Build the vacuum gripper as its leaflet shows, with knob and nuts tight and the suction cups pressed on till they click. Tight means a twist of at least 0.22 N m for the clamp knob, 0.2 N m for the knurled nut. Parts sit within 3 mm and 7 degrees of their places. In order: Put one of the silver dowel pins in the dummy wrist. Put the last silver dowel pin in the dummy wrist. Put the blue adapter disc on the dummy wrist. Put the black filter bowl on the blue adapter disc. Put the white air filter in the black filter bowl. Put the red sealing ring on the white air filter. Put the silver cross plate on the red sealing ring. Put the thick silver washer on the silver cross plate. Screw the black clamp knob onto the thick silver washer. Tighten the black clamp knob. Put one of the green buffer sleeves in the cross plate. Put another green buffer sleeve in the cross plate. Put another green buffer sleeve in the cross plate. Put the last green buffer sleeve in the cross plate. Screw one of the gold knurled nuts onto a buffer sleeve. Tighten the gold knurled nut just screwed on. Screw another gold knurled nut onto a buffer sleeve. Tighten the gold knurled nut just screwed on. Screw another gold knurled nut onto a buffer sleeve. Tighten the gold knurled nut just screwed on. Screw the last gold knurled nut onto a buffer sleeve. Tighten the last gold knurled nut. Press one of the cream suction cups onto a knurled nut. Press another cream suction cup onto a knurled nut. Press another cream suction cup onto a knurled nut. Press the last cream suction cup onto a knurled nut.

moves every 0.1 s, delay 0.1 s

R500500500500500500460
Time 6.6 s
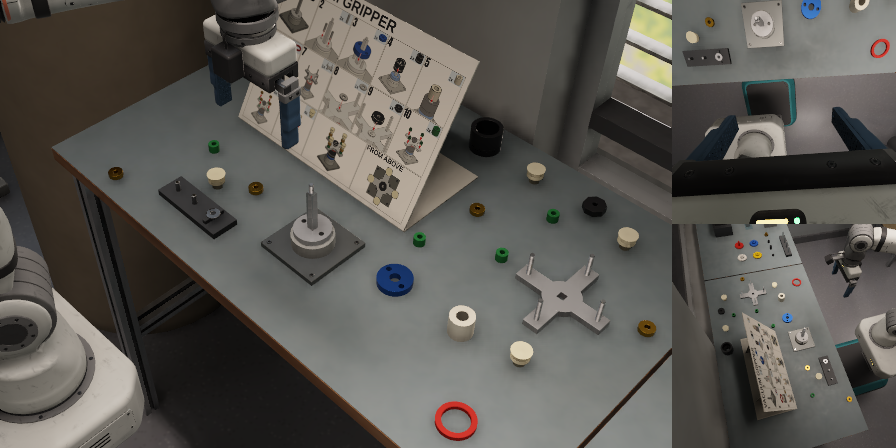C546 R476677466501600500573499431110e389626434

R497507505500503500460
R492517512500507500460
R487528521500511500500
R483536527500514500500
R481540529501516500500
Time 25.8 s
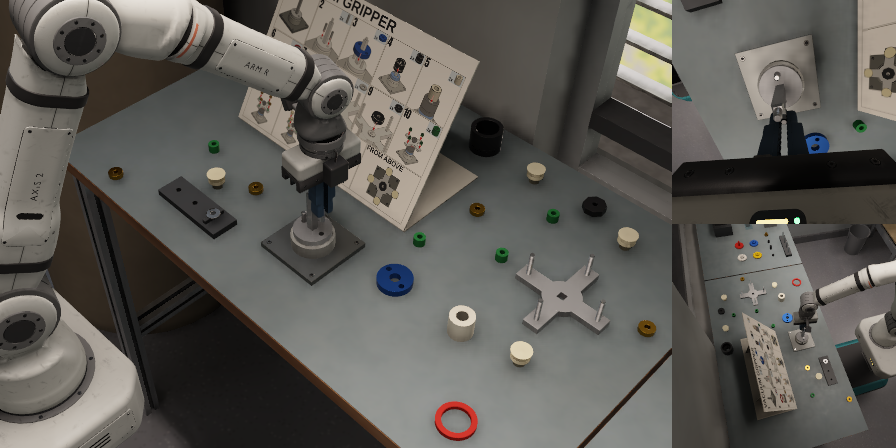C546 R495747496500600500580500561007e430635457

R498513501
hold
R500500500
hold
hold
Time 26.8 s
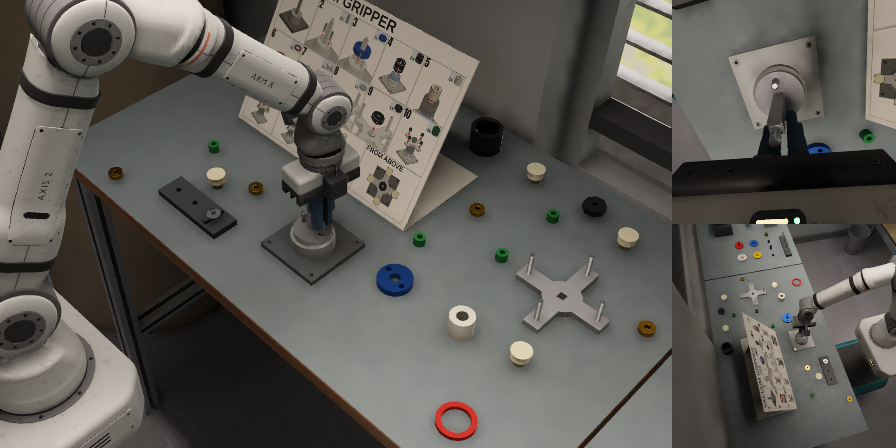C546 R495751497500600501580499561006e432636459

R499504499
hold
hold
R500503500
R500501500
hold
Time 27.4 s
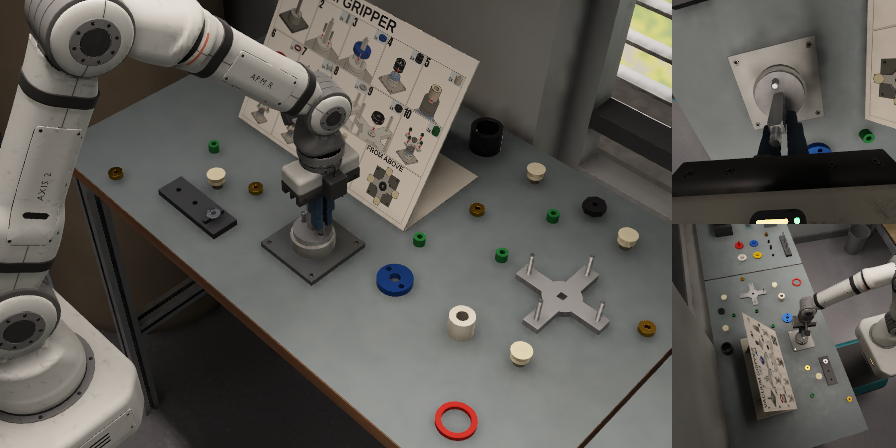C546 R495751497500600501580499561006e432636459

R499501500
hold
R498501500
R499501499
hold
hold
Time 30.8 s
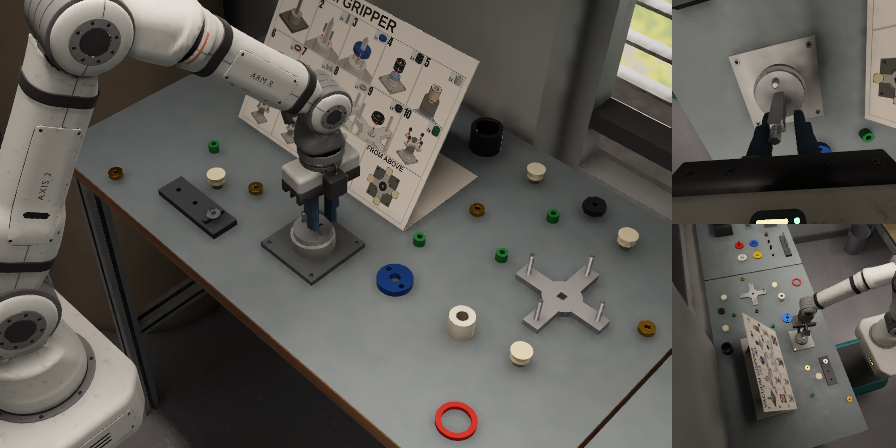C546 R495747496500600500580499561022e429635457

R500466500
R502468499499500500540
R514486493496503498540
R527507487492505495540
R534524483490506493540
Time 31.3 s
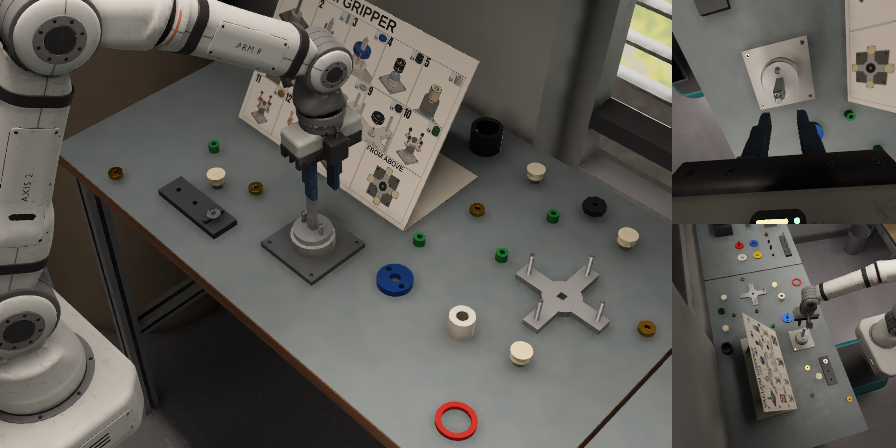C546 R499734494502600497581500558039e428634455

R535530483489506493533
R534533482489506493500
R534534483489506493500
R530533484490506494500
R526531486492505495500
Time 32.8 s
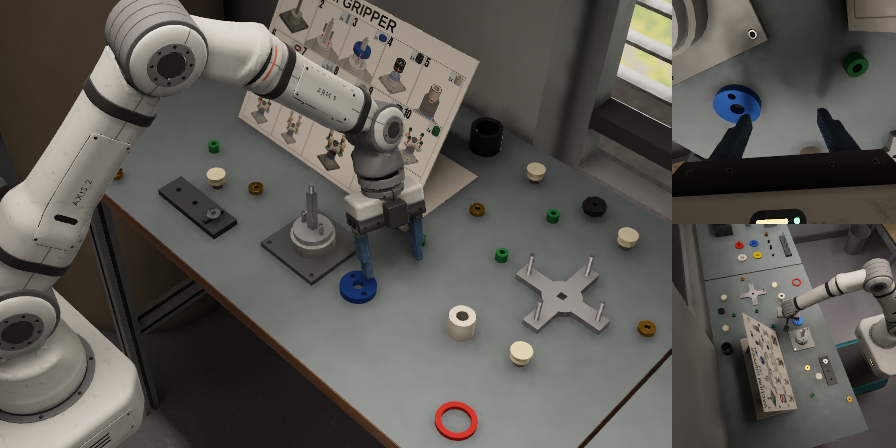C546 R523760482515594470589500545076e450648466

R499499499
R490496497499504500500
R479493495499509500500
R470491493500514500500
R468492492500515500500
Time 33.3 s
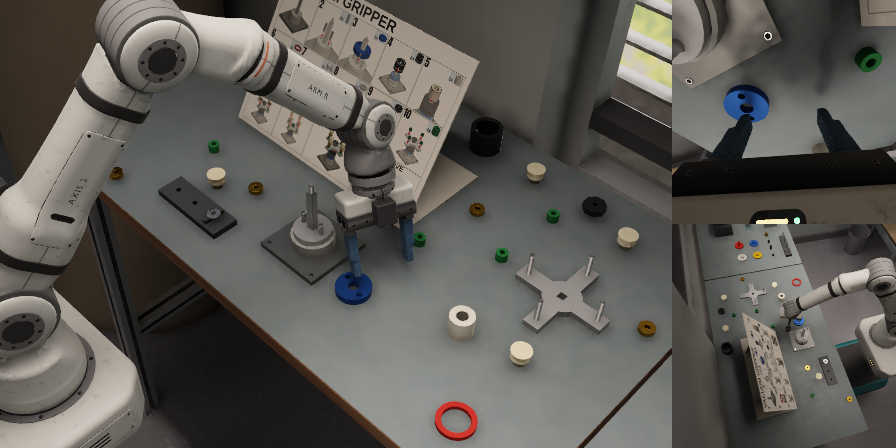C546 R517759481513594468593500537076e447646465

R473498494500512500500
R481505496500508500500
R491505498500505500500
hold
hold
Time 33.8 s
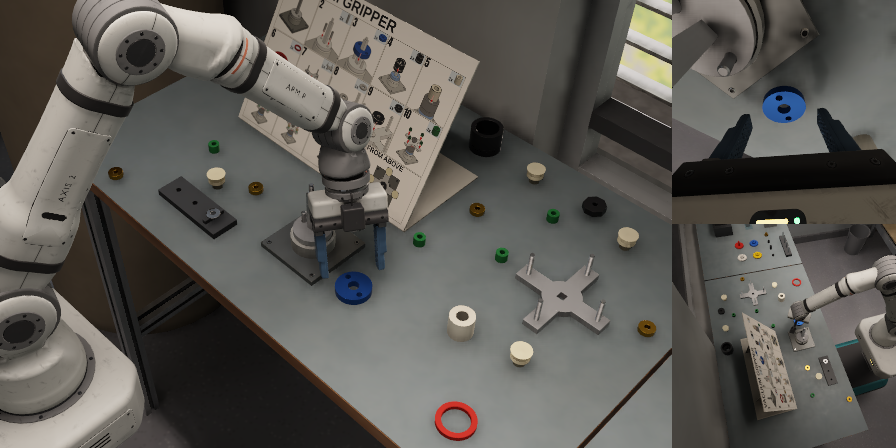C546 R507759479508594467598500521076e442643464

R501508497
R502515494
R502518493
R501515494
R500509496
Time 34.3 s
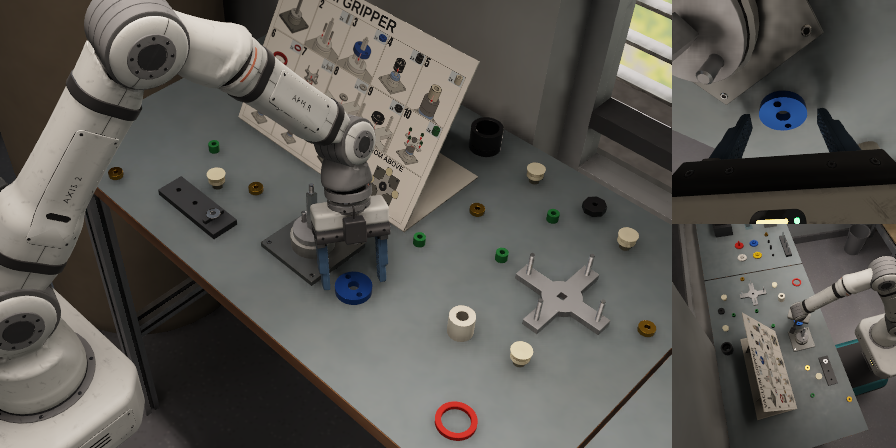C546 R508765476507594467598500521076e445645464

hold
hold
R500499500500500500468
hold
R500500500
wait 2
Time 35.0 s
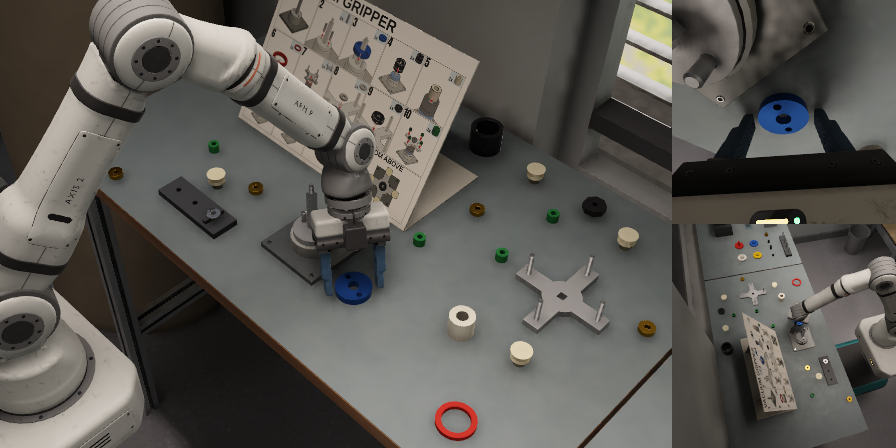C546 R508766476507594467598500521064e446645464

hold
hold
hold
R500495500
R499488500
R498476503500498500500
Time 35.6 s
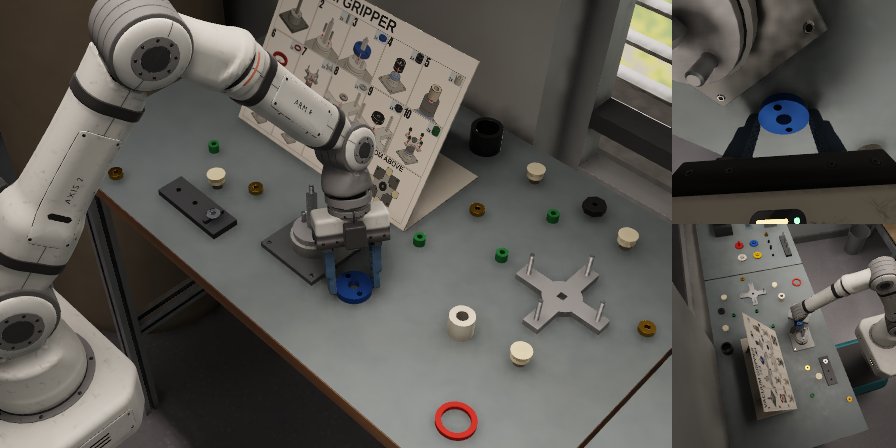C546 R508765476507594467598500521057e446645464

R495465507500497500500
R491455514500495500500
R487451519500492500500
R484450523500490500500
R483451525500490501500
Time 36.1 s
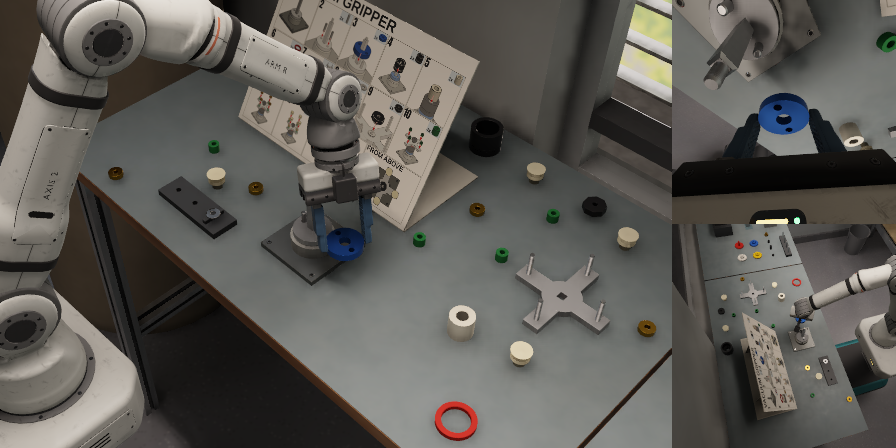C546 R503742483512594468595499532057e431636460

R483452526500490501500
R482457526500489500500
R481474527500489500500
R482495526500490500500
R490512518500493501500
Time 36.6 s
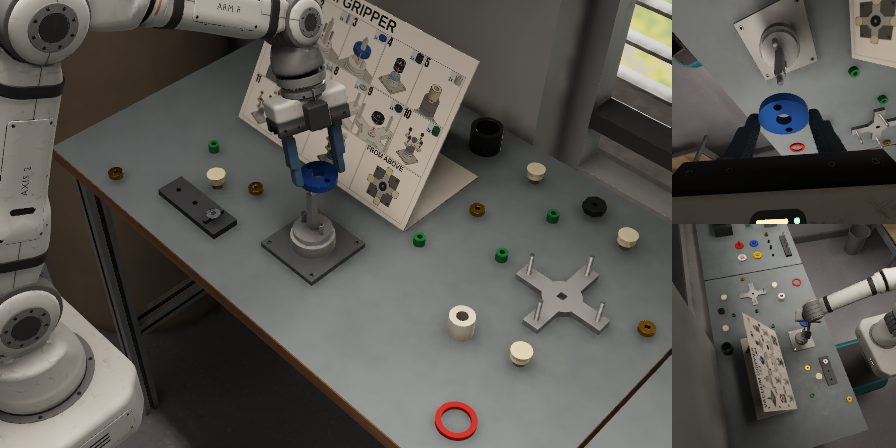C546 R493725497517594470587500550057e420632459

R496519507
R499515500
hold
hold
hold
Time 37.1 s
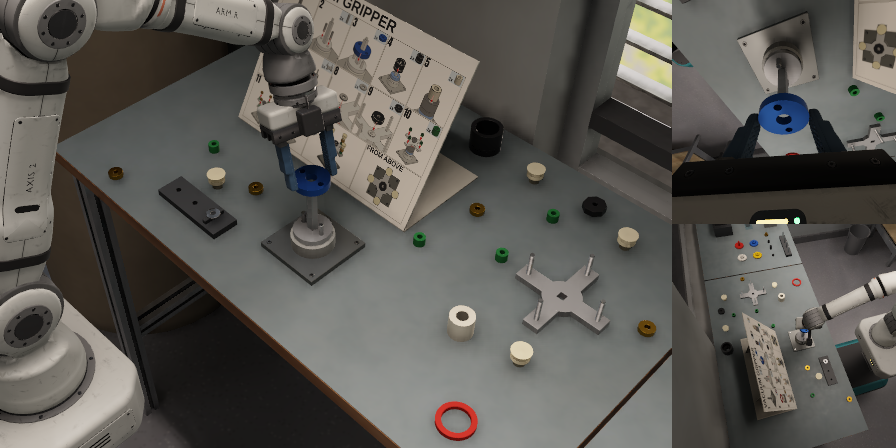C546 R492731499517594471585500552057e421633461

R500500501
R500502501500501499500
R500508500
R500512500500501500500
R500513500
R500510500
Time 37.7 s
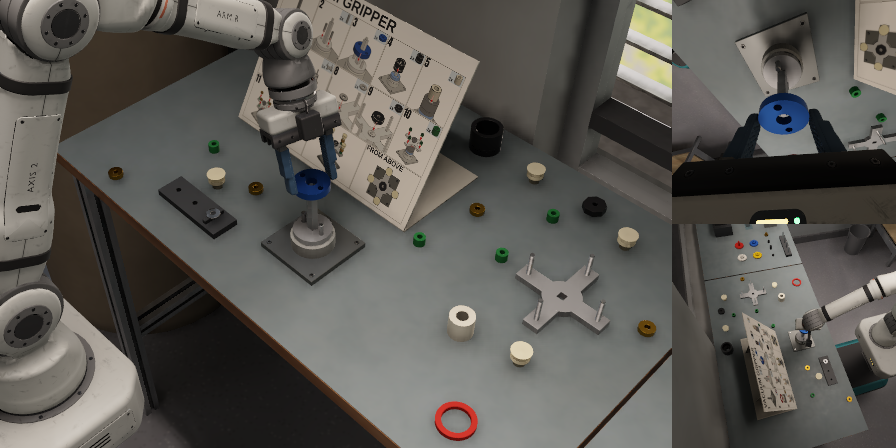C546 R492734499517594471586500551057e423634462

R499505499
R500501500
hold
hold
R500510500
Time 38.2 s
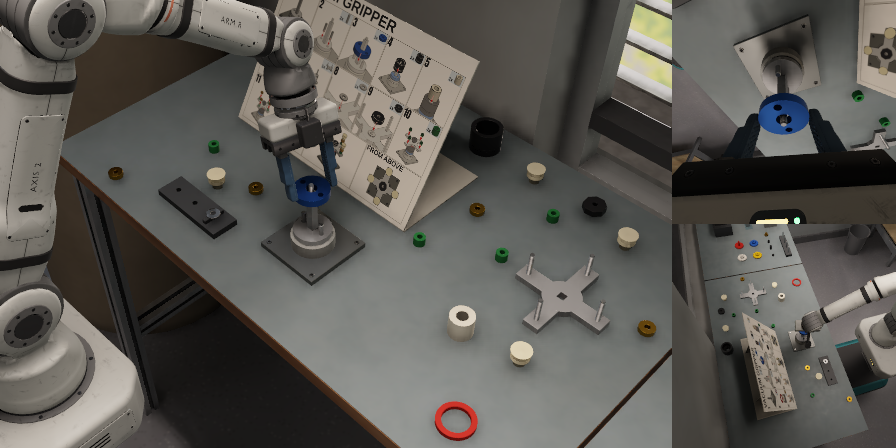C546 R492737499517594471586500551057e423634463

R499520500
R500526500
R500525500
R500521499
R499517499
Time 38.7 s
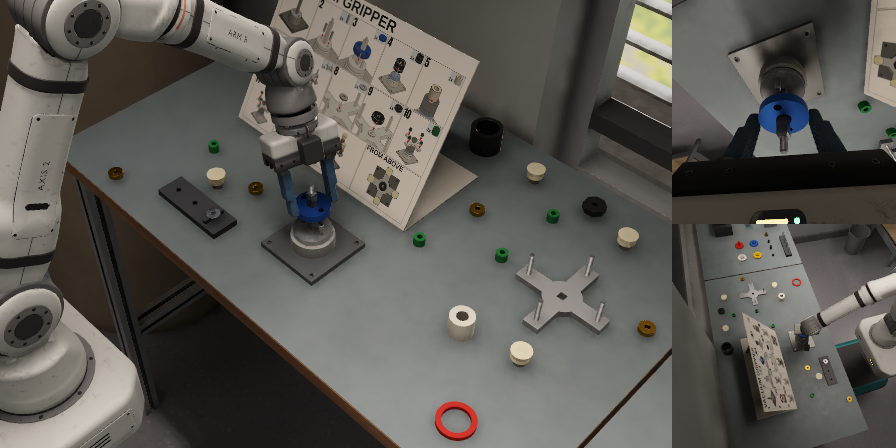C546 R492747499517594471586500551057e428637467

R499509500
R500503500
hold
hold
hold
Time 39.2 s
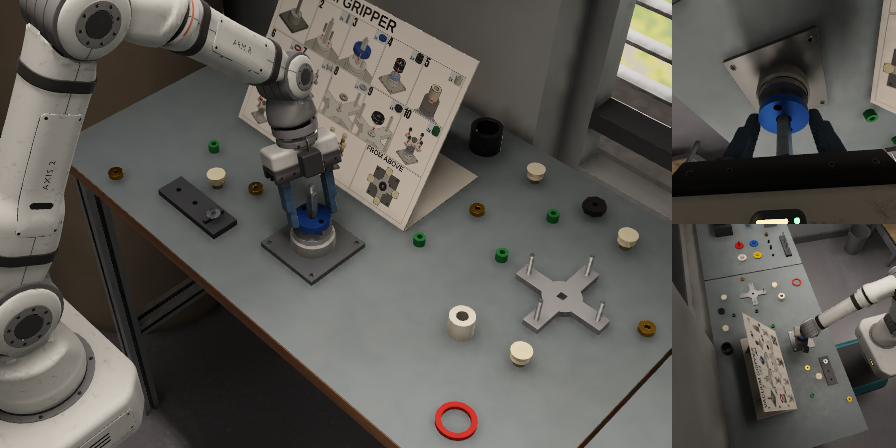C546 R492751499517594471586500551057e429638468

R499505500
R499510500
R500511500
R500507500
R500504500
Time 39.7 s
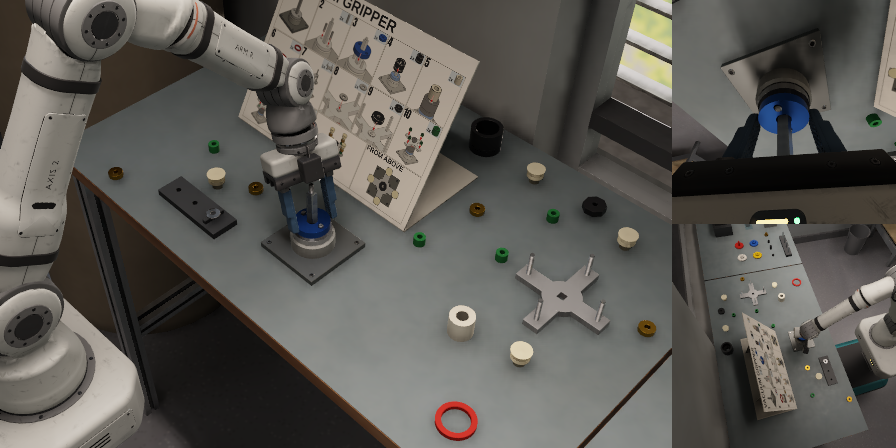C546 R492755499517594471586500551057e430639469

hold
hold
R500501500500500500513
hold
hold
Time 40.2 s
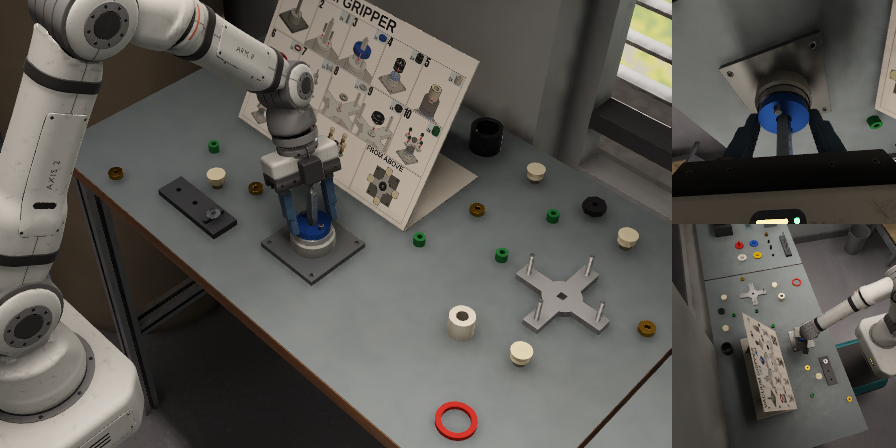C546 R492755499517594471586500551062e430639469

hold
hold
hold
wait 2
R500485500
R500470500
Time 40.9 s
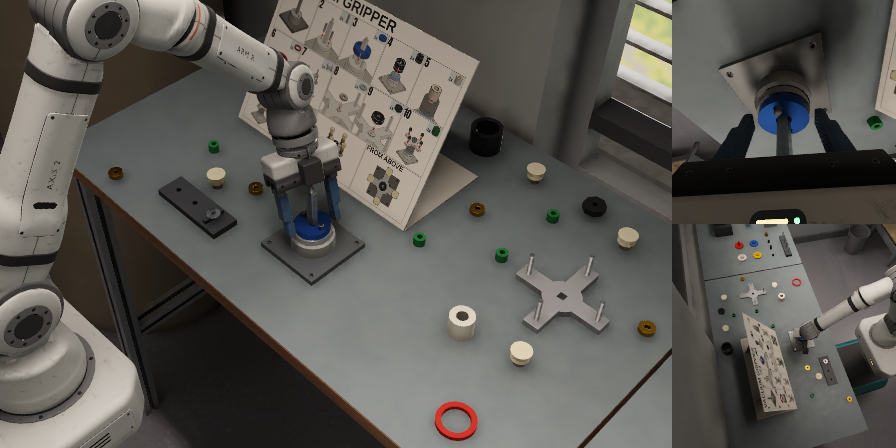C546 R492753499517594471586500551070e430638469

R500457500
R500454500
R500461500
R500471500
R500485500
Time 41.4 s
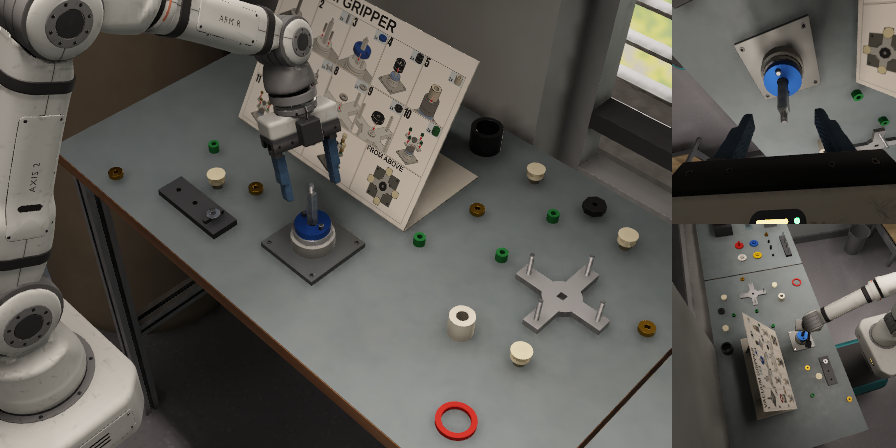C546 R492734499518594471586500551070e423634462

R500495500
hold
hold
R500499500
R500494500e500494500
R500487500e500487500
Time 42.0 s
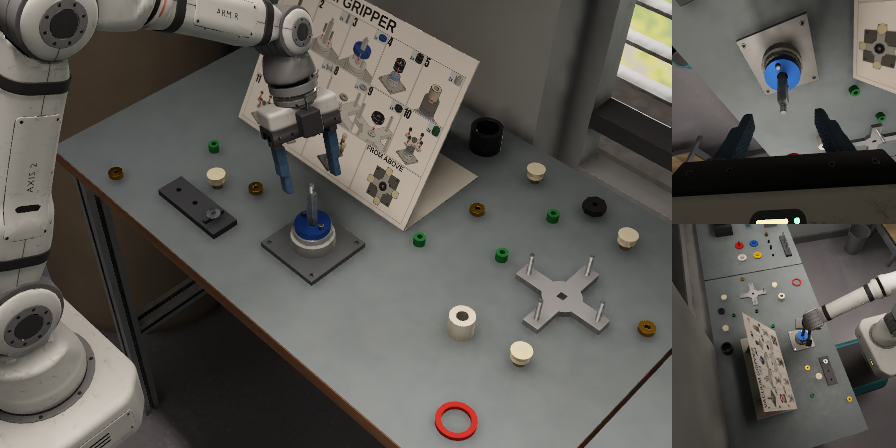C546 R492732499517594471586500551070e421633461

R500481500e500481500
R500476500e499479499
R500473500e498478498
R500475499e499478499
R500478500e500478500
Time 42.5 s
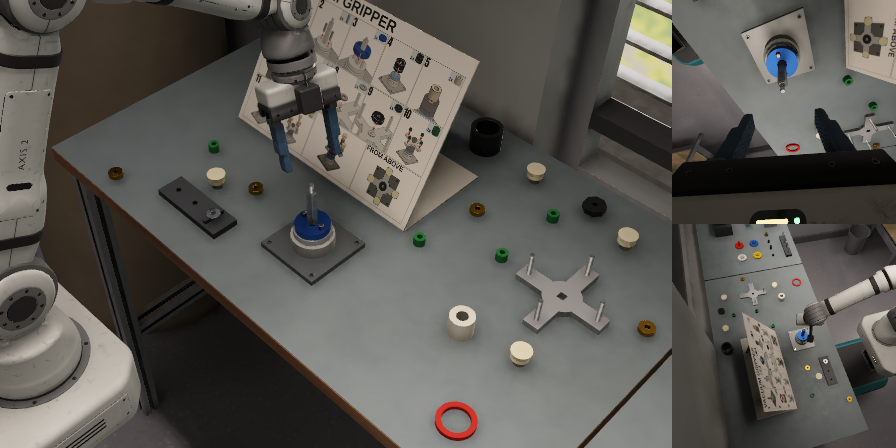C546 R492719499518594471586500551070e421622460

R500480500e501478501
R500479500e501478501
R500477500e500478500
R500478500e500479500
R500479500e500479500
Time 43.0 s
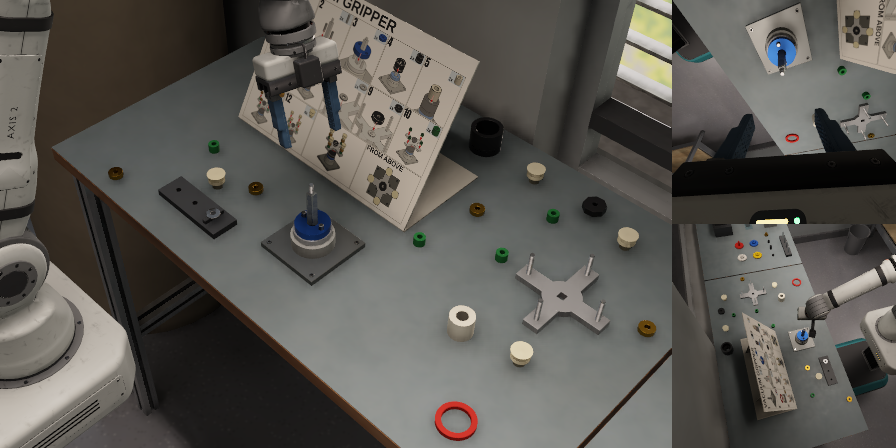C546 R492708499517594471586500551070e421610461

R500479500e500479500
R500479500e500479500
R500480500e500479500
R500480500e500479500
R500480500e501479501
